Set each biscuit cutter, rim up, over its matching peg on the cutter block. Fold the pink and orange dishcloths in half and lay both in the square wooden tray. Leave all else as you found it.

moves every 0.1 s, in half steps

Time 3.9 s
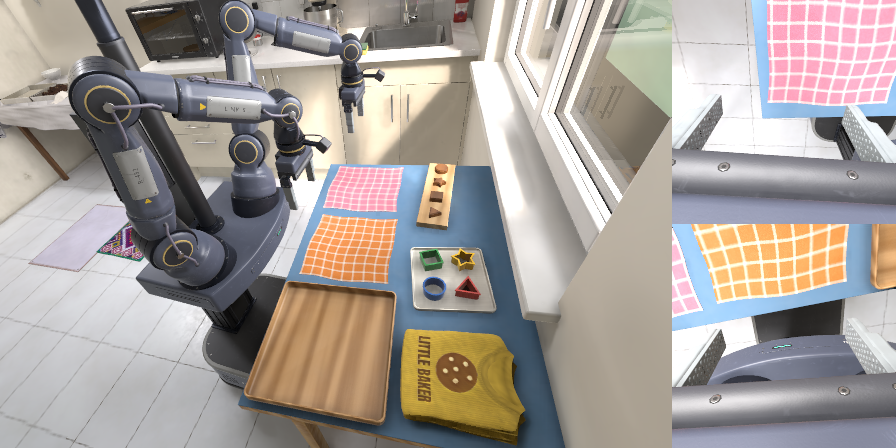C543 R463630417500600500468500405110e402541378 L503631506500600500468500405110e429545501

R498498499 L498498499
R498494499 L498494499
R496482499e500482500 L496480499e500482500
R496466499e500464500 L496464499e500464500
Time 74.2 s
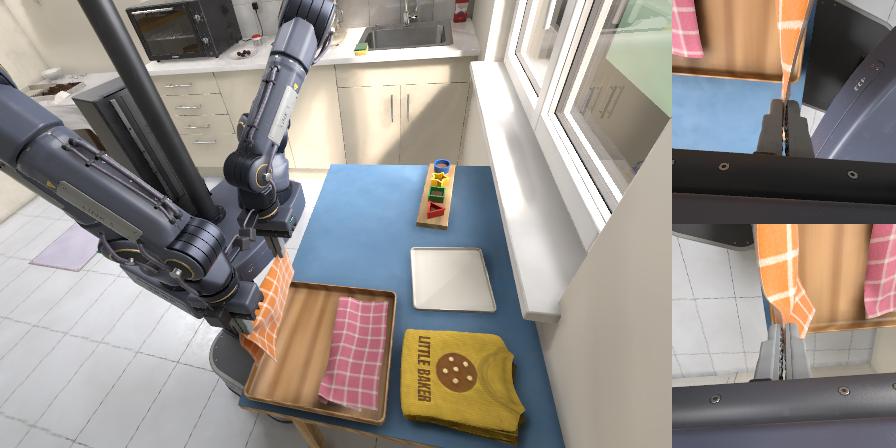C543 R439639324501600500598499478003e391520339 L449639371500600500402500522002e483534426

R466500452 L464500453e487514448
R483498477 L483500477
R493498495
hold
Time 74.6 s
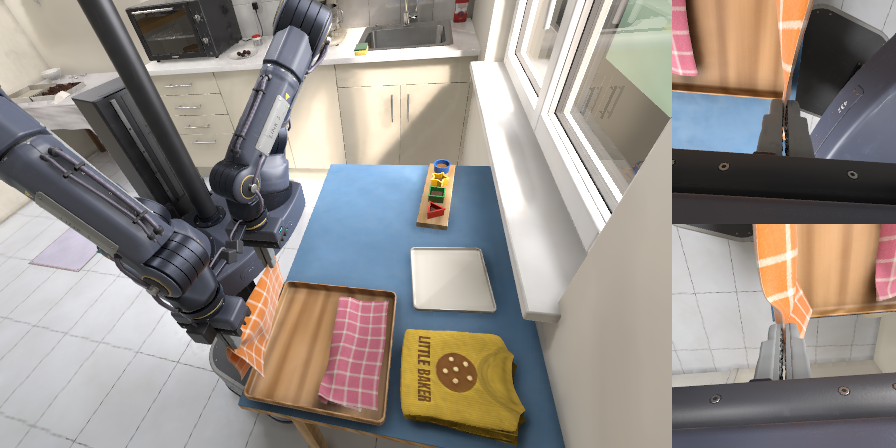C543 R435639319500600500598500479003e388521337 L446640366500600500402500521002e481535419

hold
hold
hold
R501498503 L499498504
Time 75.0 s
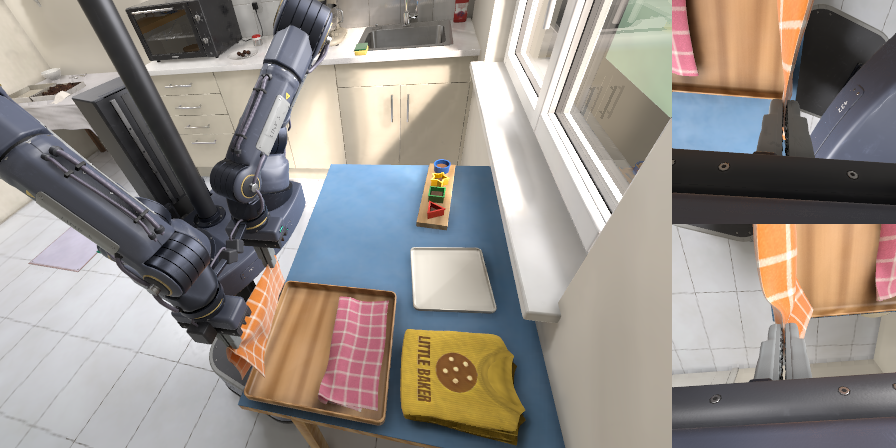C543 R435640319500600500598500479003e388521337 L446639366500600500402500522002e481535419

R502498505 L501498504
hold
hold
hold
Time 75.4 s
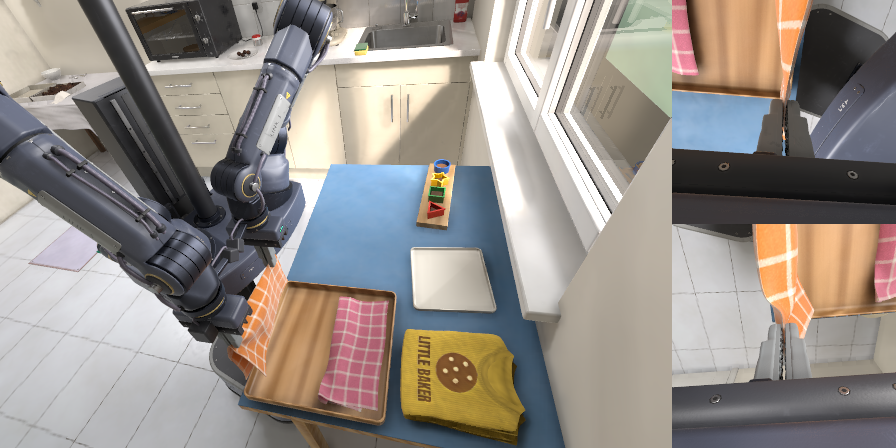C543 R436639320500600500598500479003e388521338 L446639366500600500402500522002e481535419

hold
hold
hold
R497520501 L499522504
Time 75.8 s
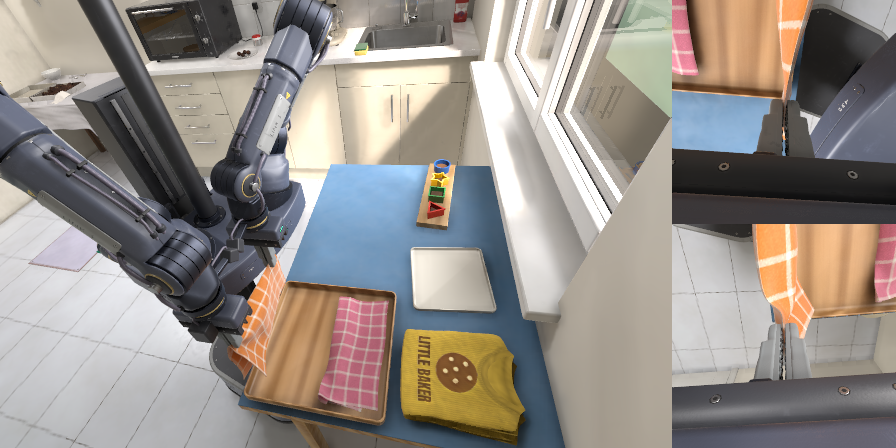C543 R436640320501600500598499479003e388521338 L446640366500600500402500521002e481535419

R498542499499500502500 L499544504501500503500
R510554497502500507500 L510554502502500507500
R522552493502500511500 L522550497502500511500
R532546493503500516500e612530491 L534546495503500516500
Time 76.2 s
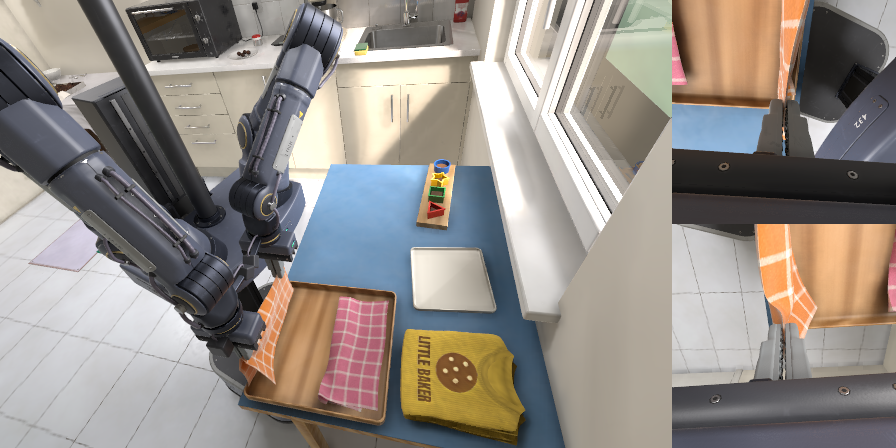C543 R439651318494600501597506478003e405523335 L449651366494600502403494522002e485541414

R541540493505500521500e609538493 L541542493503500520500
R543538494504500523500 L541540493504500523500
R538540495505500521500 L539538493504500523500
R534538493503500520500 L536538494505500521500
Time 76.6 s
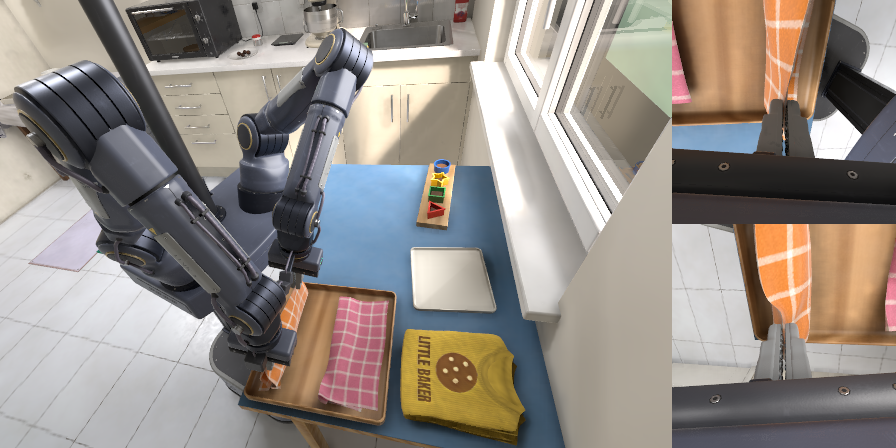C543 R447660317478597505595523479003e427532334 L458660364478597505405477521002e498552415

R534538493503500520500 L534540493503500520500
R536538494505500521500 L534540493503500520500
R534538493506500519500 L534538493503500520500
R534538493504500518500 L534538493505500521500
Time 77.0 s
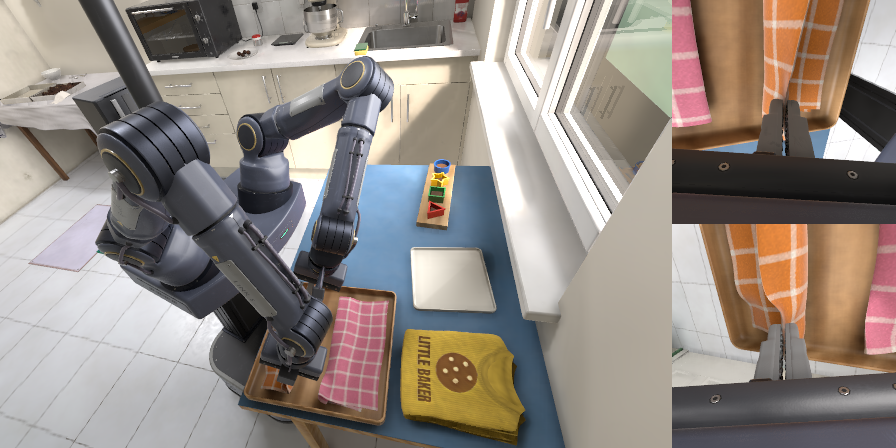C543 R455668315463593508590538480003e442544332 L466668362463592508410462520002e508566417

R534538493504500518500 L534538493505500521500
R530534494504500518500 L532532494505500517500
R525528496503500516500 L525528496503500514500
R513516498 L513516498
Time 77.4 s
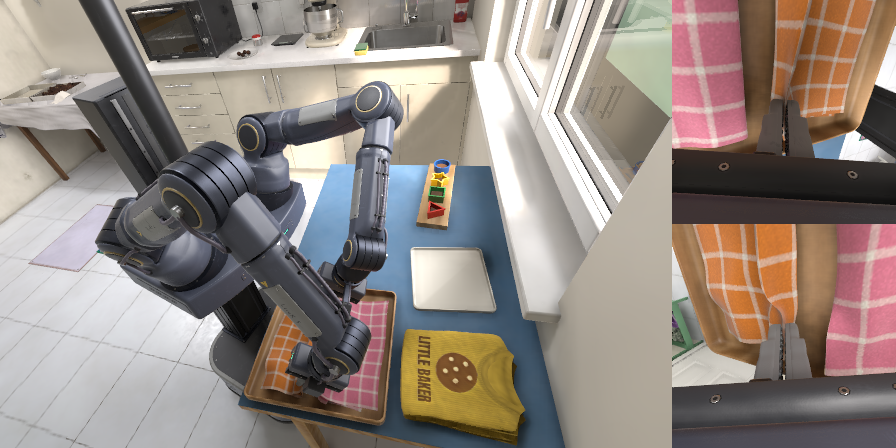C543 R462675314451587511585550481003e453558330 L472675361451587511415450519002e513579418

R504504499
hold
R500498500500500500500 L499500502
hold
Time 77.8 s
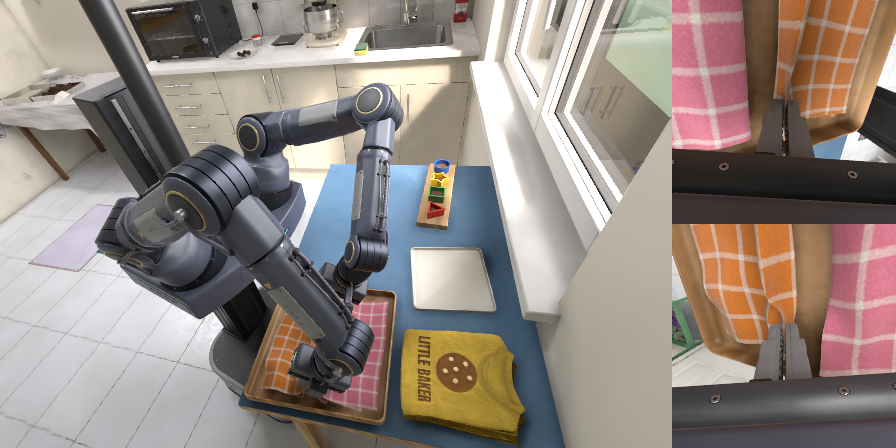C543 R462675314451587511585550481003e454559330 L472675361452587511415450519002e514580418

hold
hold
L498498499499500502500
hold
R496498499
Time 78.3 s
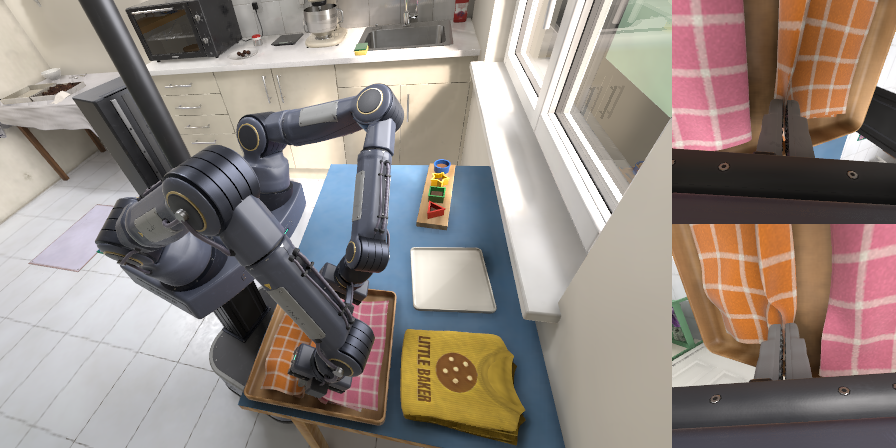C543 R462675314451587511585550481003e454559330 L472675361451586511416450519002e514581418

hold
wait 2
R499500502500500500519 L499500502500500500519
hold
hold
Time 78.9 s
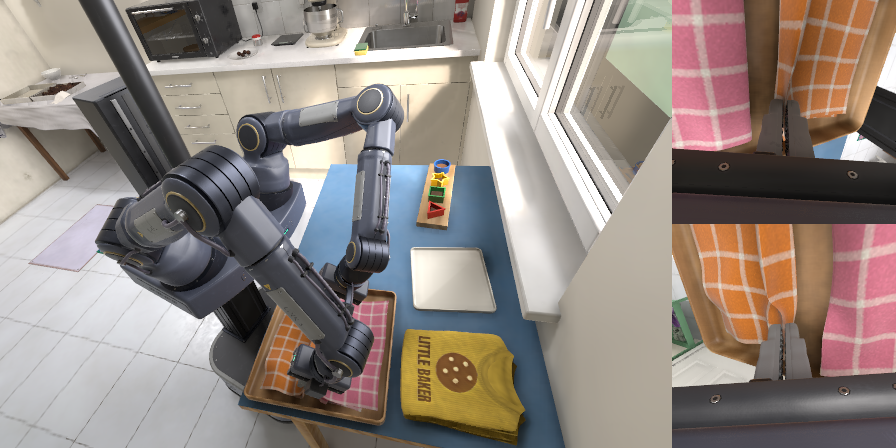C543 R462675313451587511585550481003e453559330 L472676361451586511416450519002e514581418

hold
hold
hold
hold
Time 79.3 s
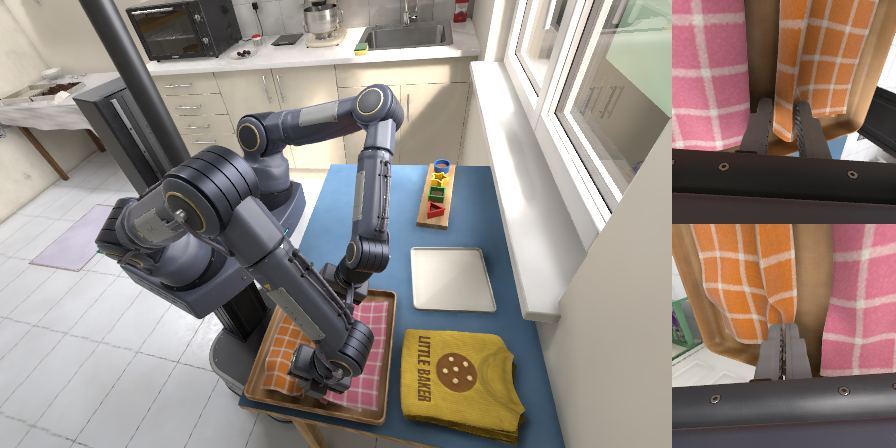C543 R462675313451587511585550481003e453559330 L472676361451586511416450519021e514581418

hold
hold
hold
R506488500499500497500 L504488499499500496500
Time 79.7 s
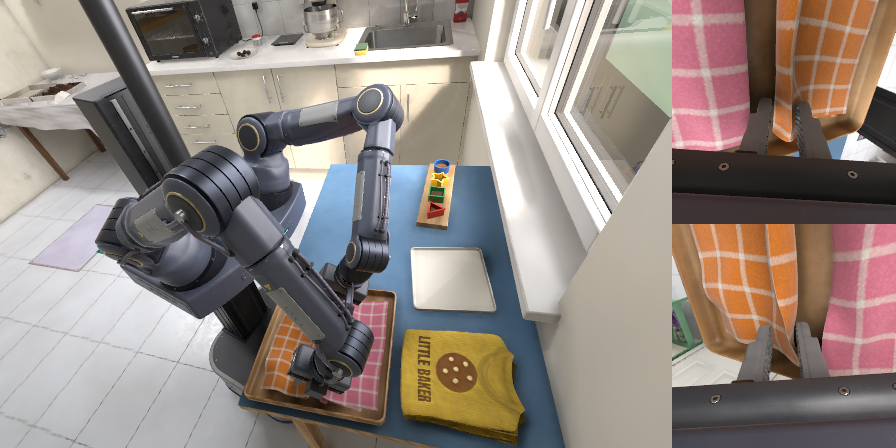C543 R462675313451587511585550481022e453559330 L472676361451586511416450519021e514581418

R518470498497500490500e488476510 L518470498498500489500
R527446495496500482500e472452513 L529446496496500482500
R532426493495500473500 L534426493494500475500e481430518
R529414496493500468500 L528414493493500468500
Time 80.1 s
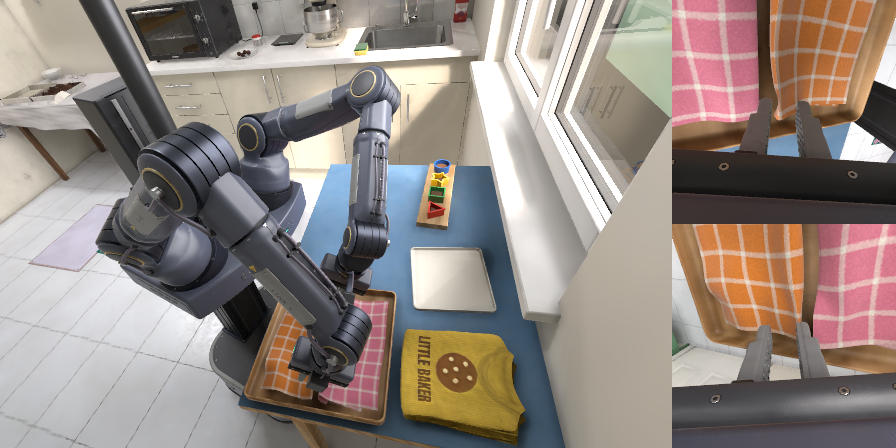C543 R467666312462592509590539480022e447549332 L478666360462592509410461520021e511570420

R520406497491500465500 L518406496491500465500
R509404499491500465500 L509404499491500465500
R507402498491500465500 L507402498494500464500
R507412498494500468500 L507412498494500468500
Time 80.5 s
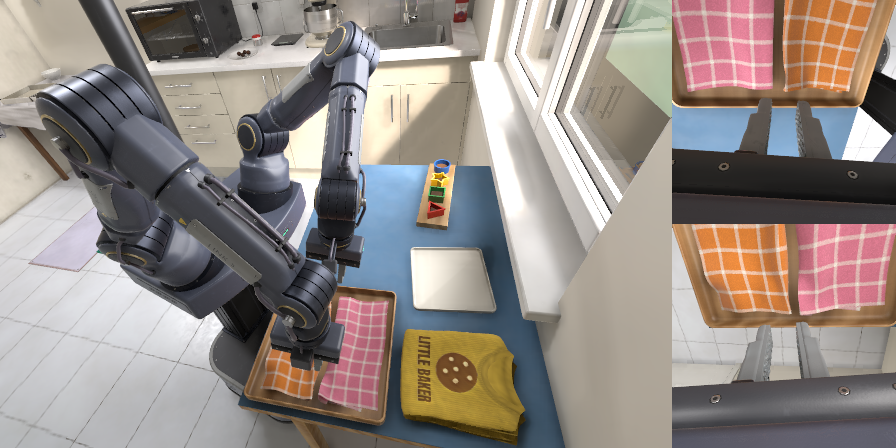C543 R470645312487599502597513479022e428532335 L481646359487599503403487521021e500550425

R506432500496500475500 L505432498494500475500
R504458499497500484500 L504458501497500484500
R502480501
L499496502
